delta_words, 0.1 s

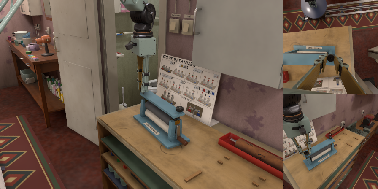R 6 398 1066, 0 100 0, -37 0 93, 30. Base. Camera 591, 0 38 92, 100 0 0

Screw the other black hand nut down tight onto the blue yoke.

R down 3 tipaway 0 close 30 B500500500
